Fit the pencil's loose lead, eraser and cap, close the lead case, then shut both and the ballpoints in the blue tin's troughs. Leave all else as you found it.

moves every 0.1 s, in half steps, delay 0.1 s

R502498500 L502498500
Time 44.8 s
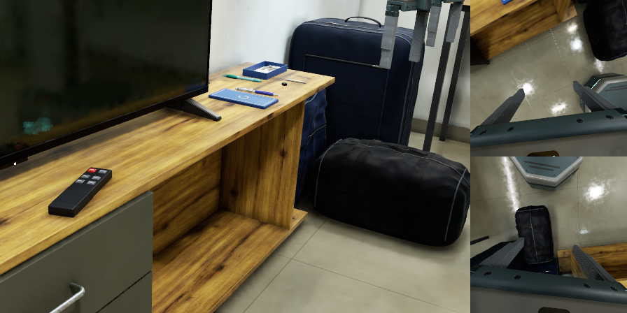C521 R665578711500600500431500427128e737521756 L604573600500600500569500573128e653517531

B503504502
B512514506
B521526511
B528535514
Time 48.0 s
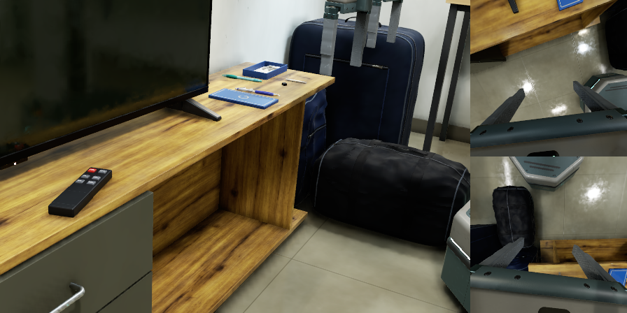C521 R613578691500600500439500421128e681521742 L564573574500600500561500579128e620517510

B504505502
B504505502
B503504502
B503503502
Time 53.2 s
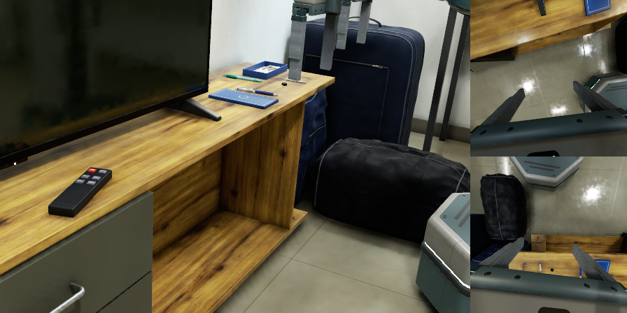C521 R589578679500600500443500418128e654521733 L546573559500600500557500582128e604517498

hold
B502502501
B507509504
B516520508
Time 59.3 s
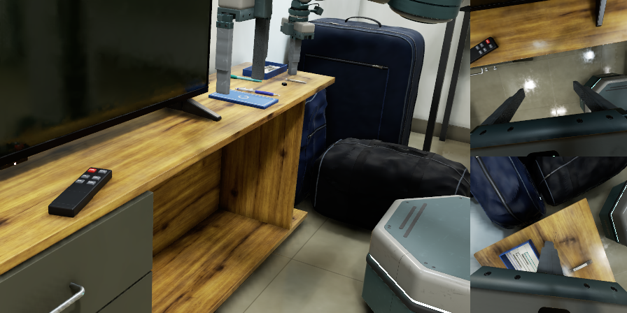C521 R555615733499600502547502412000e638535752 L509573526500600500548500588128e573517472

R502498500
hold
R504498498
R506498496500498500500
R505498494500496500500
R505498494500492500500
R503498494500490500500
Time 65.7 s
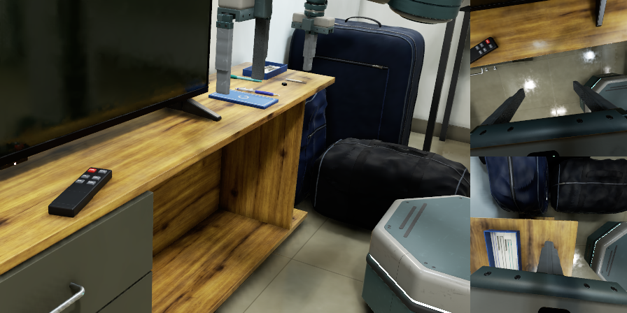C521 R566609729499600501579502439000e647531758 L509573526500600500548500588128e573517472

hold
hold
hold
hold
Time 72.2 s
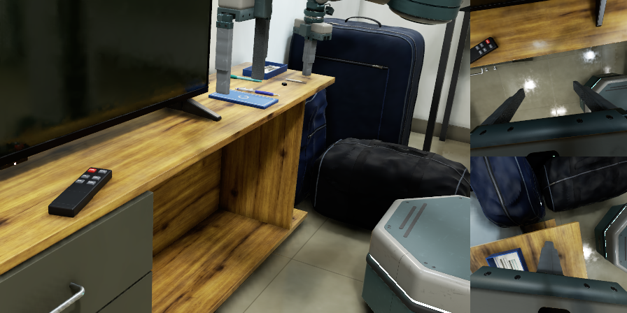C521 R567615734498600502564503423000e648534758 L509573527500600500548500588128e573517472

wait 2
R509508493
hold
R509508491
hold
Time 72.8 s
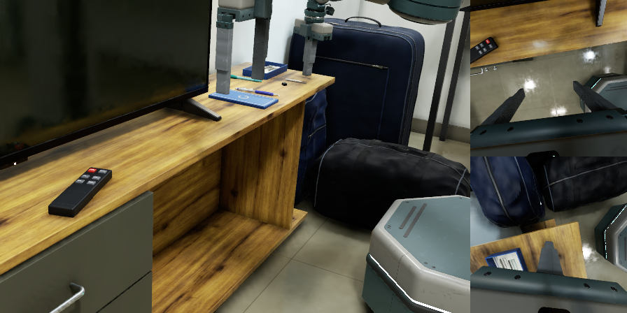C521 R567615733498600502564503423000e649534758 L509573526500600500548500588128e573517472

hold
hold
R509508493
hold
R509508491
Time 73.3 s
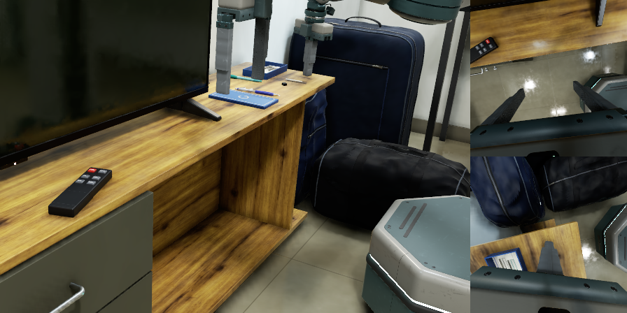C521 R568615733498600502564503423000e649534758 L509573526500600500548500588128e573517472

hold
hold
hold
R506508498
R502508500
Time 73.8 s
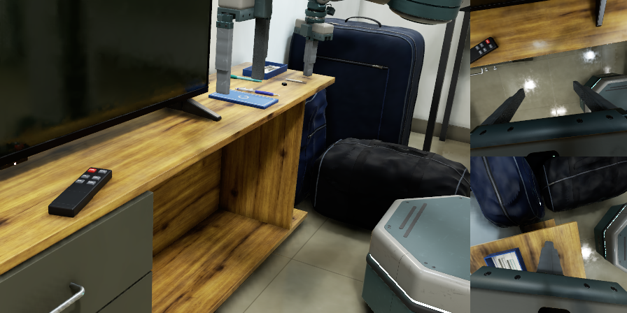C521 R568615733498600502564503423000e649534758 L509573526500600500548500588128e573517472

R500506504
R499506506
R497502506
R497498508
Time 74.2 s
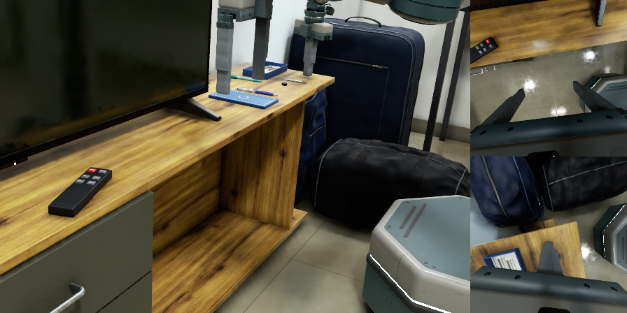C521 R568615733499600501564501423000e648534758 L509573526500600500548500588128e573517472

R497492508
R496486504
R487480491500502502500
R476480480
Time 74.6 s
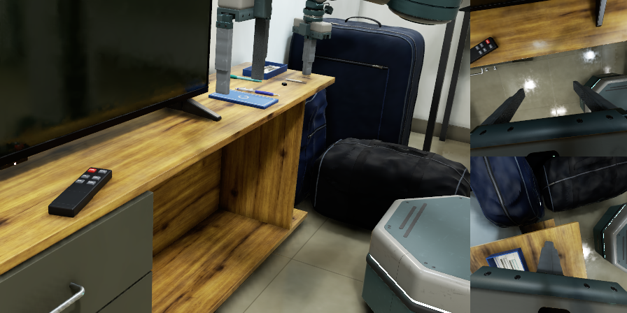C521 R567614734499600501564501423000e648534758 L509573527500600500548500588128e573517472

R468482473500502500500
R467484471500502500500
R472486474
R478488480
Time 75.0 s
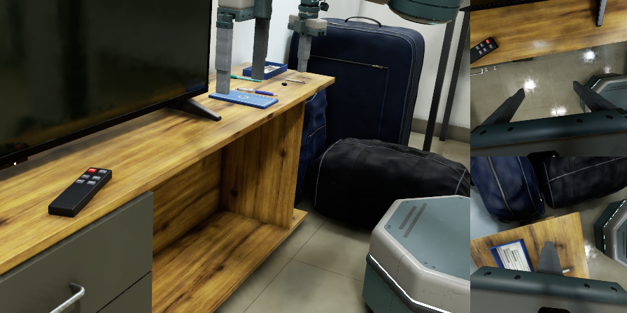C521 R562611729499600501563501422000e643533756 L509573526500600500548500588128e573517472

R487492487
hold
hold
hold
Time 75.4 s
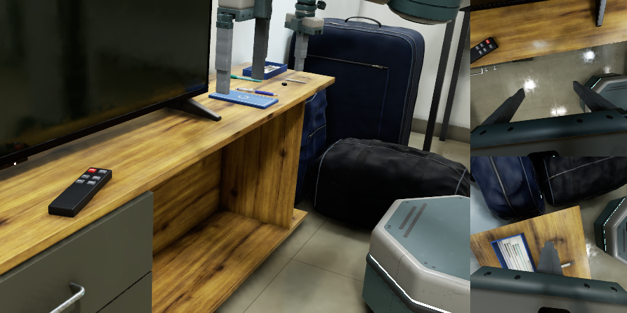C521 R559610727499600501563501422000e640533754 L509573527500600500548500588128e573517472

hold
R502512500500502500500
R502526498500504500500
R504530500
R504526500500504500500
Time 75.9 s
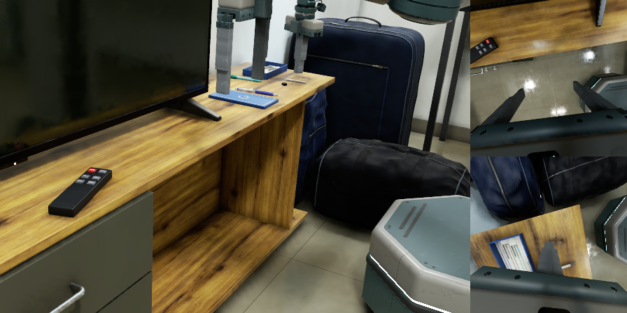C521 R559613727499600501562501421000e640534754 L509573526500600500548500588128e573517472

hold
R502508500
hold
hold
R502502500
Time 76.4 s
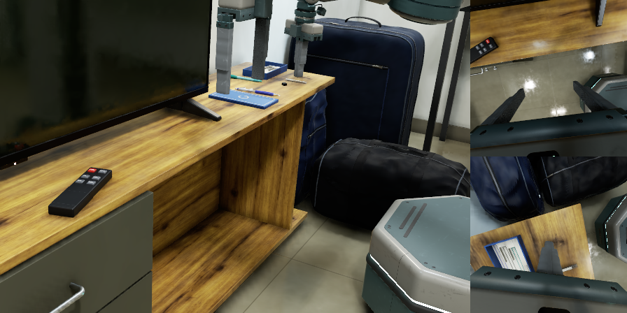C521 R560615727499600501561501421000e640536753 L509573526500600500548500588128e573517472

hold
R502502498
R504502496
R505502494500498502500
R507502491500496500500
R507502491500492500500
R507502491500488500500
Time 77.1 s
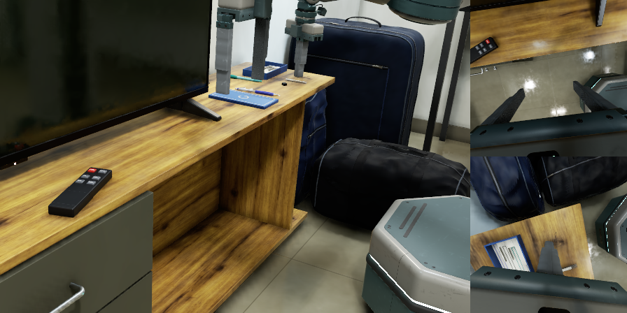C521 R560615727499600502561502421000e640536753 L509573527500600500548500588128e573517472

R507502491498486500500
R507502491498486500500
R509502491498486500500
R509502491500486500500
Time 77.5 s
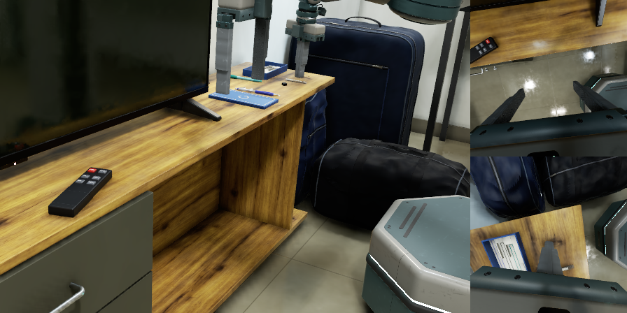C521 R560615726498600501567502425000e641536754 L509573526500600500548500588128e573517472

R509502491500486500500e498494500
R509502491500486498500
R509502491500486498500
R509502493498486498500
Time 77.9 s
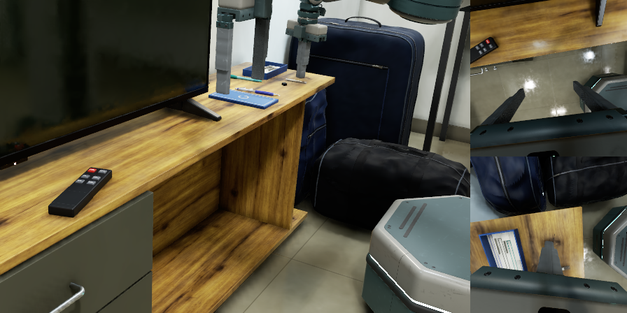C521 R561615724498600502572502431000e641535754 L509573526500600500548500588128e573517472

R509502493498486500500
R509502493500486500500
R509502493500488500500
R509502493500488500500
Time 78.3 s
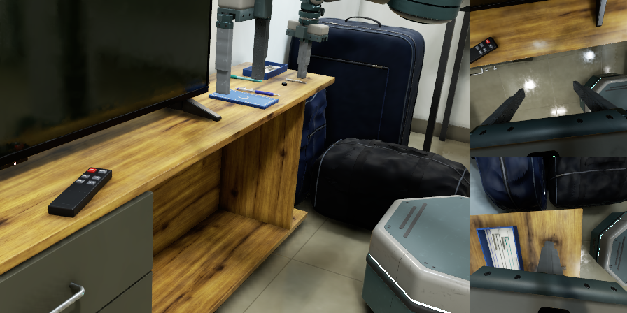C521 R562615723498600501578502437000e641534754 L509573526500600500548500588128e573517472

R509502493498486500500
R509502493500486498500
R509502493500486498500
R509502493500488498500
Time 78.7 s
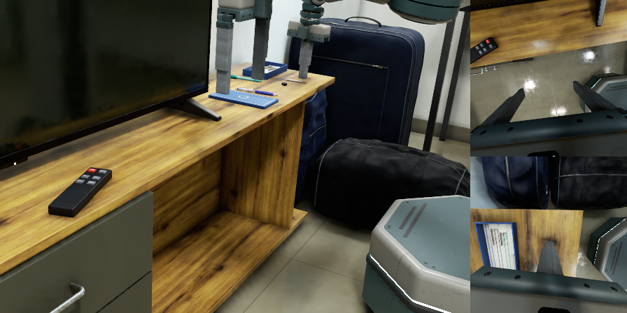C521 R563615722498600501582502443000e642534754 L509573526500600500548500588128e573517472

R511502493498486500500
R512502495498486500500
R512502495500486500500
R510502495500488500500
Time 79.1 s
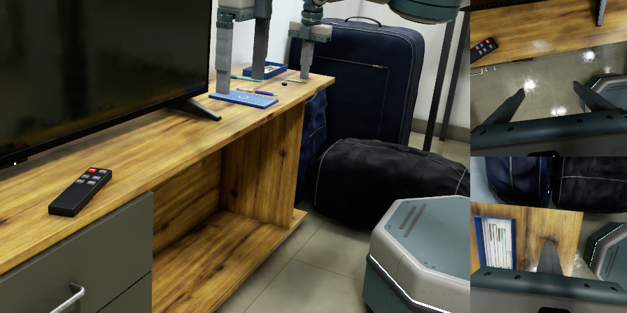C521 R564615721498600501586502450000e642534755 L509573526500600500548500588128e573517472

hold
hold
hold
hold
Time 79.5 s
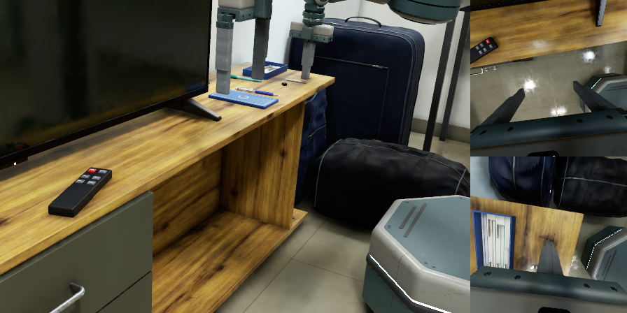C521 R565615721498600501589502454000e643534755 L509573526500600500548500588128e573517472

R506502499500494498500
R506500498500490498500
R508500497500488498500
R508500497500488500500
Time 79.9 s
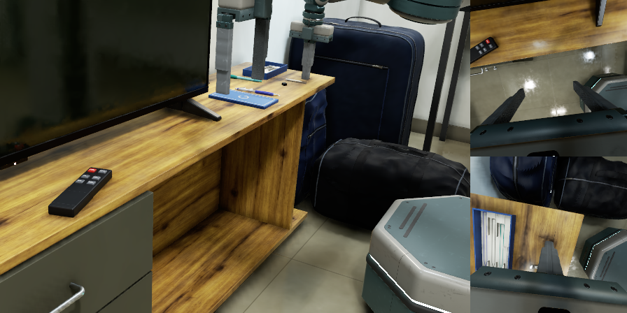C521 R565615721498600501590502457000e643534755 L509573526500600500548500588128e573517472

R510502497500488500500
R510502497500486500500
R510502497500486500500
R512502495500486500500
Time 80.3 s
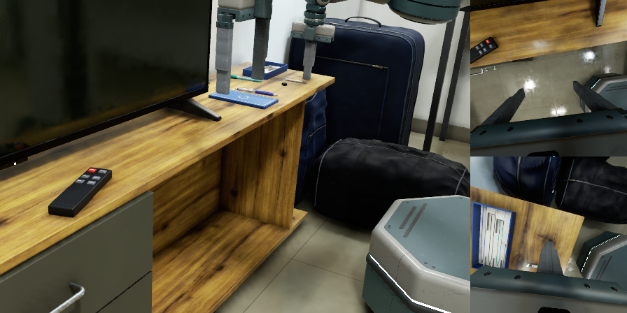C521 R566615720498600501593502464000e643534755 L509573526500600500548500588128e573517472

R512502495500488500500
R512502495500486498500
R512502497500486498500
R512502497500486498500
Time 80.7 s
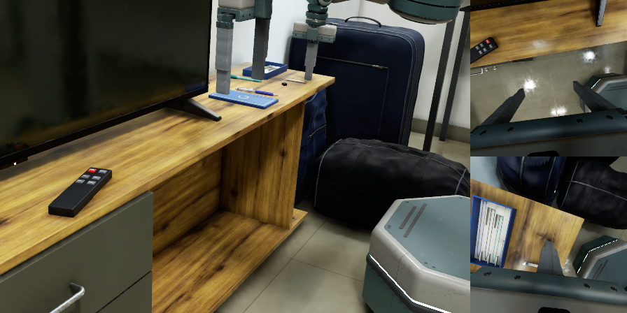C521 R567615719498600501596502471000e644534756 L509573526500600500548500588128e573517472

R512502497500486500500
R512502497500486500500
R512502497500488500500
R512502497500488498500
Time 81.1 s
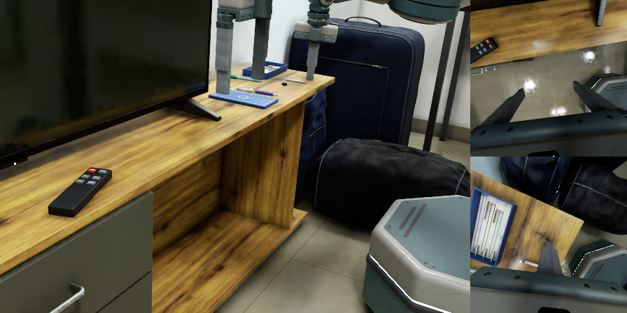C521 R568615719498600501598502479000e645534756 L509573526500600500548500588128e573517472

R512502499500486498500
R512502499500486498500
R512502499500486500500
R512502499500486500500
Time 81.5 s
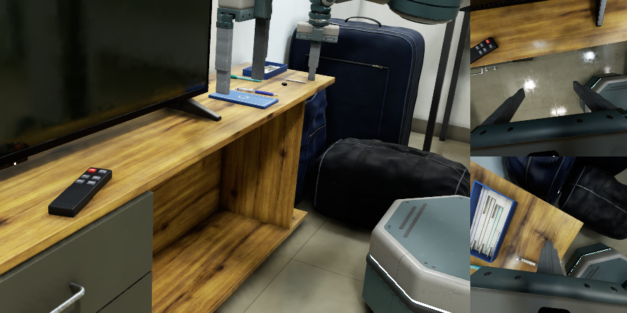C521 R569615718498600501599502486000e645534757 L509573526500600500548500588128e573517472

R512502499500486500500
R512502499500486500500
R512502499500488500500
R512502499500488498500
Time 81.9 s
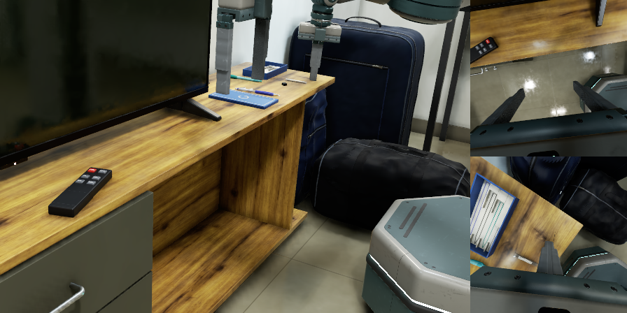C521 R571615718498600500600502494000e647534757 L509573526500600500548500588128e573517472

R512502499500486498500
R512502499500486498500
hold
hold
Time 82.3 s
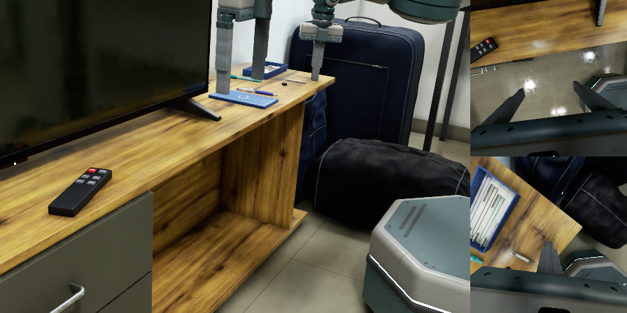C521 R572615718498600500600502501000e647533758 L509573526500600500548500588128e573517472

hold
hold
R504500502500496500500
R506500501500492500500
R508500501500488500500
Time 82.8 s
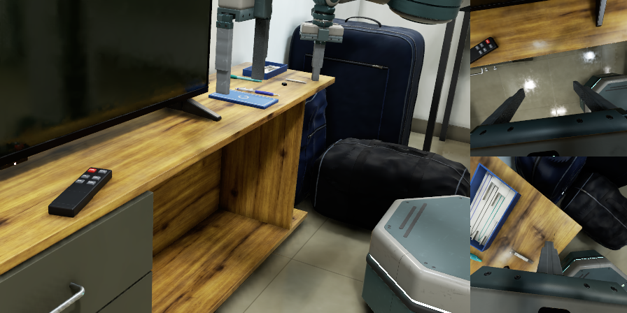C521 R572615718498600500600502503000e647533758 L509573526500600500548500588128e573517472

R508500501500488500500
R510500501500486500500e500492502
R510500501500486500500
R512500501500486500500
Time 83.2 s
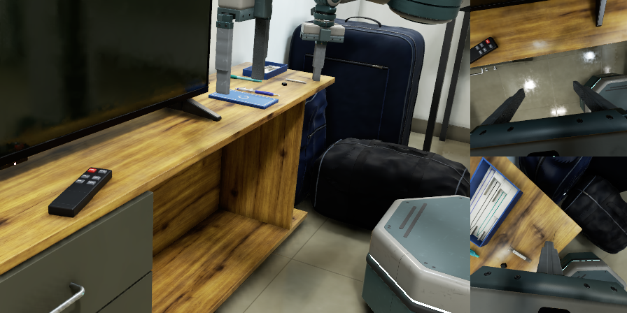C521 R573615717498600500600502510000e648533758 L509573526500600500548500588128e573517472

R510500501500488500500
R510500501500488500500
R510500501500488500500
R508500501500486500500
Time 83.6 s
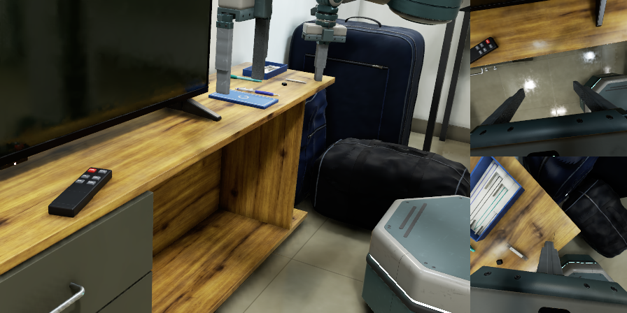C521 R575615718498600500599502517000e649532759 L509573526500600500548500588128e573517472

R508500501500486500500
R508500501500486500500
R510500503500486500500
R512500503500486500500
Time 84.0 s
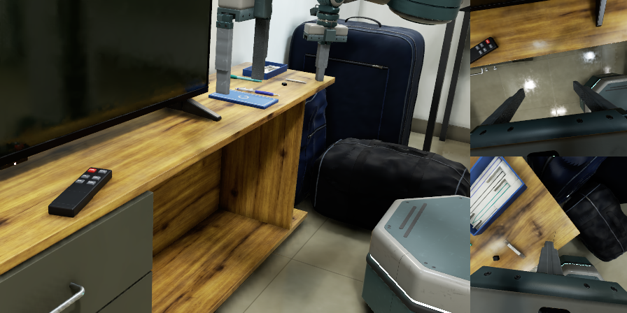C521 R576615718498600499597502525000e650532759 L509573526500600500548500588128e573517472

R512500503500488500500
R510500503500488500500
R510500503500488500500
R510500503500486500500
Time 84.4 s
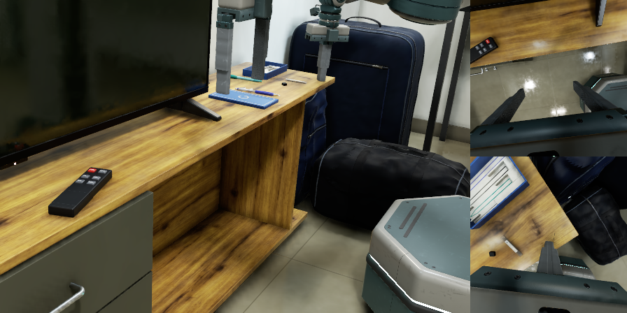C521 R577615718498600499595502532000e651532760 L509573526500600500548500588128e573517472

R510500503500486500500
R510500503500486500500
R510500503500488500500
R510500503500488500500
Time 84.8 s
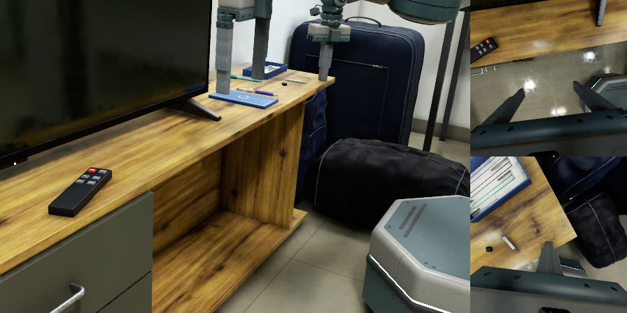C521 R579615718498600499592502539000e652531760 L509573526500600500548500588128e573517472

R508500503500488500500
R508500501500490500500
R506500501
R504500502500496500500
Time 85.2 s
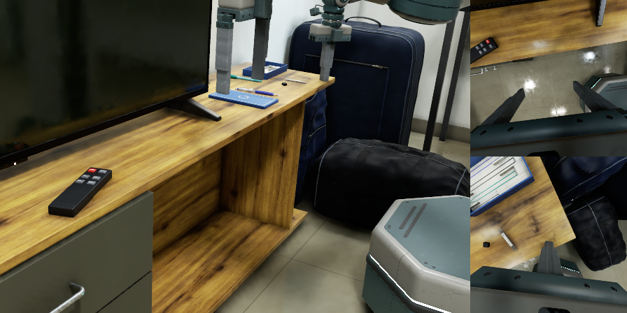C521 R580615718498600499589502546000e653531761 L509573526500600500548500588128e573517472

hold
hold
hold
R504500502
R506500503
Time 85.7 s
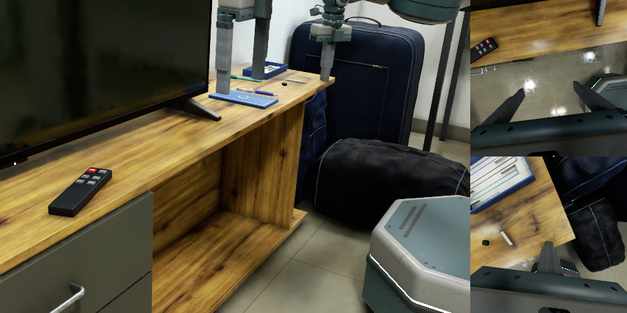C521 R580615719498600499588502547000e654531761 L509573526500600500548500588128e573517472

hold
R508500505
hold
R508500505
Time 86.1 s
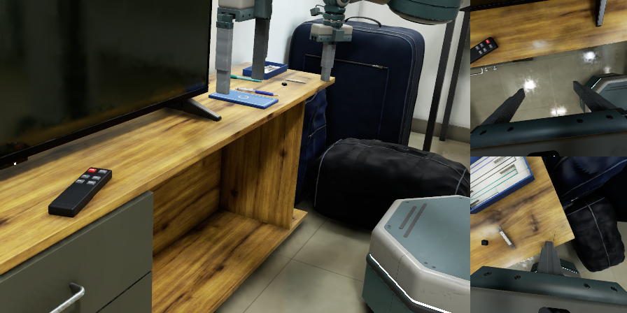C521 R581615719498600499588502547000e654531761 L509573526500600500548500588128e573517472

hold
R508500503
R508500503
R508500503
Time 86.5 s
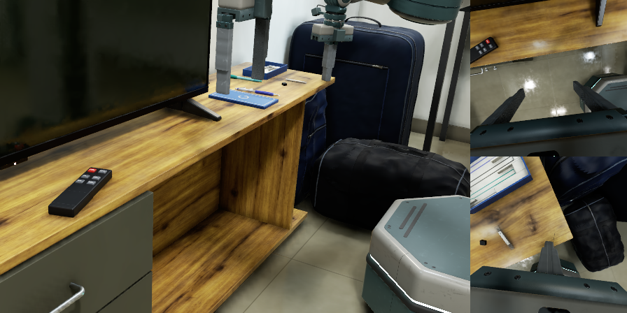C521 R581615719498600499588502547000e655531762 L509573526500600500548500588128e573517472

hold
hold
R500500500
R496498498
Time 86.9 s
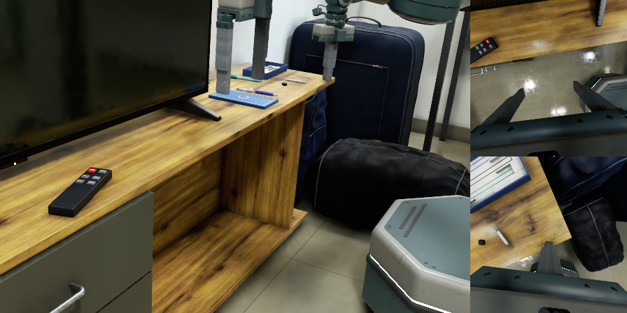C521 R582615720498600499588502547000e656531762 L509573526500600500548500588128e573517472

R494492497
R492486495
R492474495
R494468497
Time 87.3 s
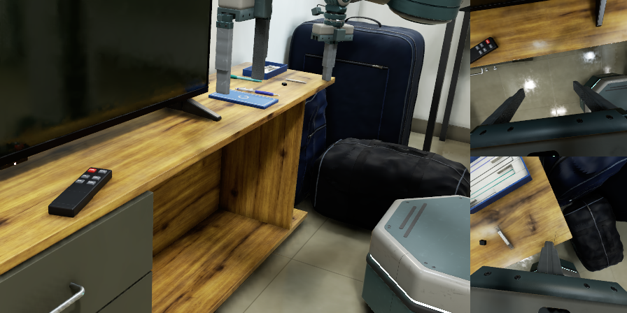C521 R581614719499600499588502547000e655531762 L509573527500600500548500588128e573517472

R496474498
hold
hold
hold
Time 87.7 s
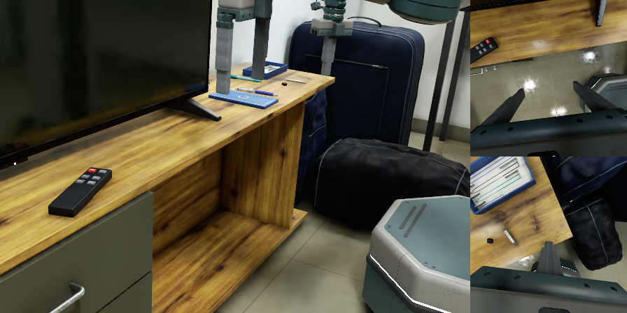C521 R580610719498600499588502547000e654529762 L509573526500600500548500588128e573517472

R496472494500498500520
R485450483500494500500
R452450452500482500500e438474475
R419468418502468500500e393482449
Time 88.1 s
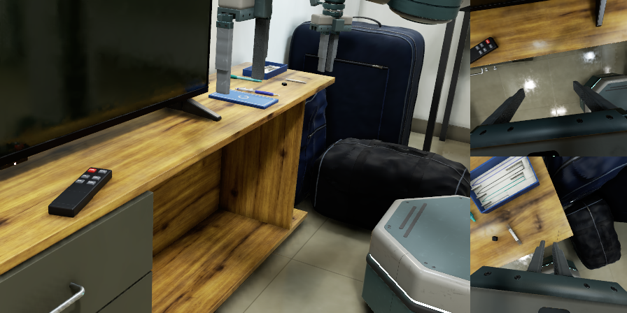C521 R579606717498600499587502549020e653527761 L509573527500600500548500588128e573517472

R395488394502458498500
R384494385502454500500
R384496381500454500500
R384496381500454500500
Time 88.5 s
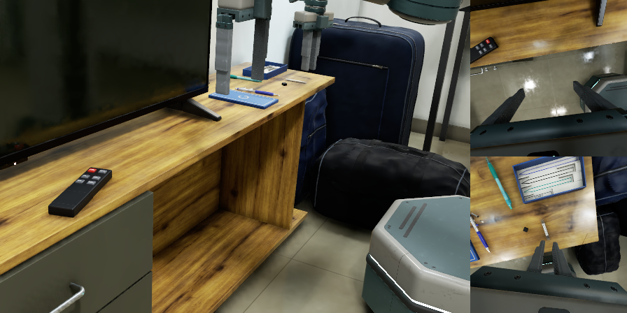C521 R561603701500600500574500567020e634525751 L509574526500600500548500588128e573517472

R384496381500454500500
R384498381500454502500e381496371
R384500383500456502500e392498365
R390504389500458502500
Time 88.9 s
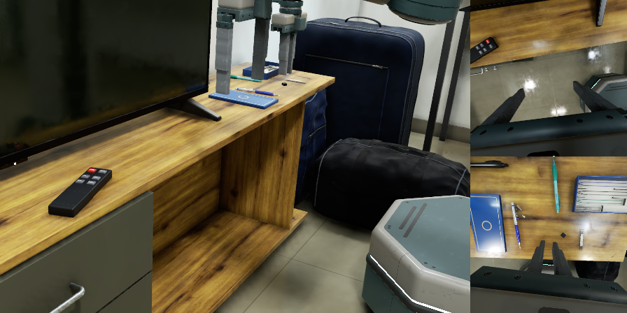C521 R542603681501600500554500584020e613526732 L509573526500600500548500588128e573517472

R412520411500470502500
R437534437
R465532465
R485518485500498504500
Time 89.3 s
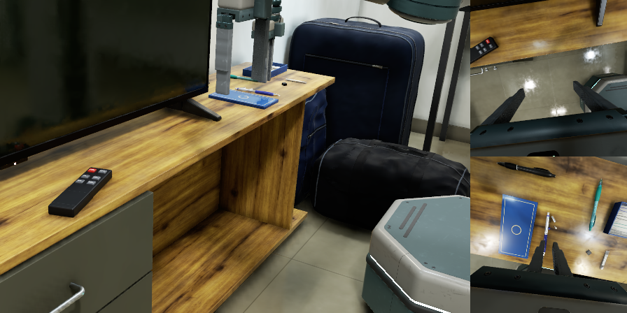C521 R528607666502600500539500592020e600527712 L509574526500600500548500588128e573517472

R496506496
hold
hold
hold
R502514502
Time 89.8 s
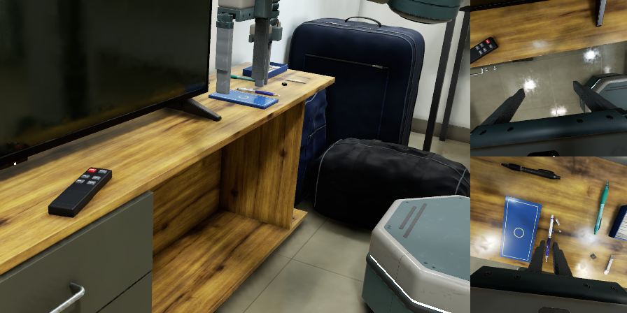C521 R526608665500600500539500592020e599529709 L509573526500600500548500588128e573517472

R504528502500498500500
R504536500500496500500
R504532500
R502520500
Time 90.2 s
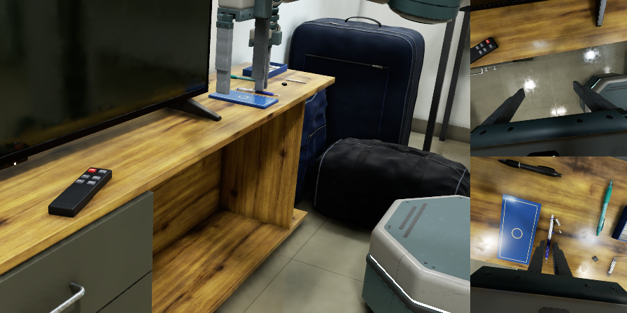C521 R527612665500600500538500593020e599531709 L509573526500600500548500588128e573517472

hold
hold
hold
hold
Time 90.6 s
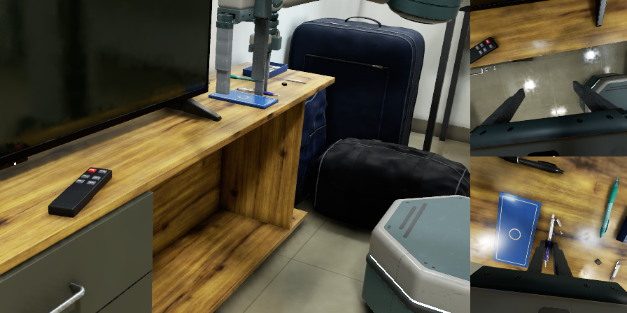C521 R527615665500600500537500593020e599533708 L509573526500600500548500588128e573517472

R502498500500500500480
hold
hold
hold
R502482502
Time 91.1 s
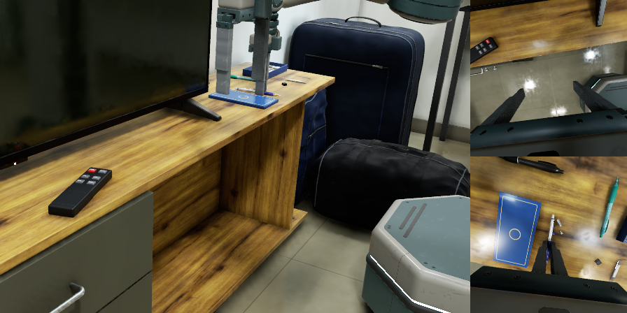C521 R527615665500600500537500593009e599533708 L509573526500600500548500588128e573517472

R502454502
R527438508500506502500e509462533
R572446520500518500500
R615466534500530500500
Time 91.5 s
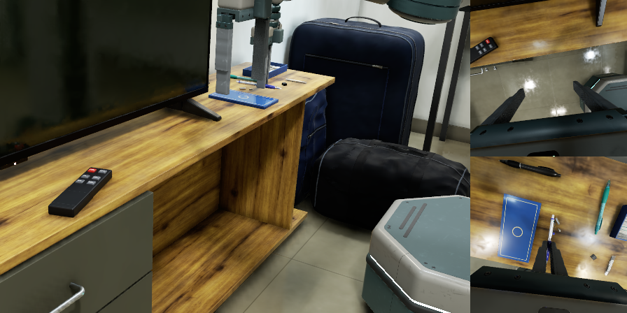C521 R528608666499600500539500592009e599530710 L509574526500600500548500588128e573517472

R644488544500538498500
R658500547498542498500
R664506546498542496500
R664508546498542496500e595508600
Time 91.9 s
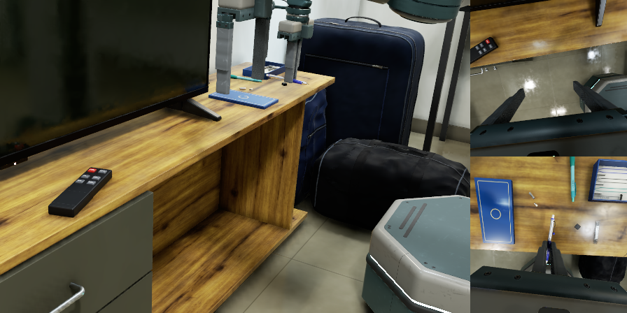C521 R551606673498600500557501582009e611528729 L509573527500600500548500588128e573517472

R664508546500542496500
R660508545500542496500
R654508543500540498500
R644508542500538498500
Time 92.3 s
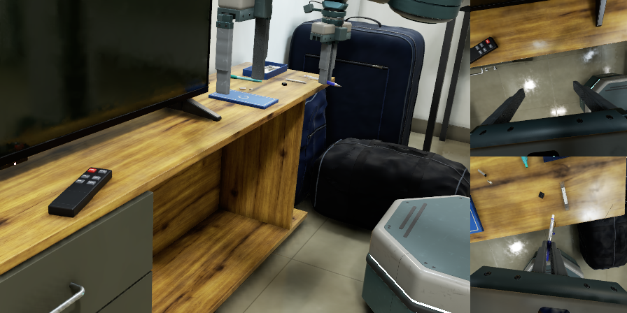C521 R577608680499600500575501566009e627529745 L509573526500600500548500588128e573517472

R632506539500536498500
R607514537500530498500
R574528540500522498500
R536538543
